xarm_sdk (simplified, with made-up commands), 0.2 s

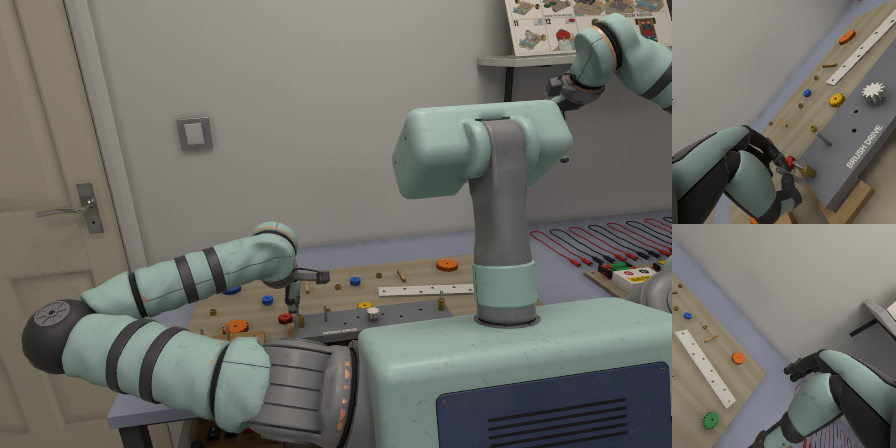R 459 -256 1189, 0 0 -100, 100 0 0, 81, tips 13 -10 103, 18 89 104, 3 90 105. L 449 229 935, 8 -1 -100, -99 13 -8, 0, tips 15 -31 90, 16 -45 91, 5 -37 55. Base. Camera -300 228 1382, 93 -11 -36, -14 -99 -6
right.set_servo_cartesian([459.1, -256.2, 1188.9, -179.9, -0.1, 90.0])
right.set_gripper_position(850)
right.move_thumb(12.6, -10.3, 103.3)
right.move_index(17.8, 89.0, 104.3)
right.move_middle(3.4, 89.6, 105.3)
left.set_servo_cartesian([449.0, 229.0, 934.7, -175.3, -0.1, -97.3])
left.set_gripper_position(0)
left.move_thumb(14.9, -30.7, 89.6)
left.move_index(16.5, -45.2, 91.4)
left.move_middle(5.2, -36.6, 55.0)
base.move(0.0, 0.0, 0.0)

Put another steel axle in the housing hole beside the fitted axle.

right.set_servo_cartesian([461.2, -255.3, 1188.2, -179.8, -0.1, 90.0])
left.set_servo_cartesian([456.0, 187.7, 933.1, -174.8, -0.3, -94.2])
left.move_thumb(15.5, -33.3, 88.6)
left.move_index(16.6, -42.9, 89.7)
left.move_middle(5.1, -36.6, 55.5)
base.move(-0.2, 0.0, 0.0)
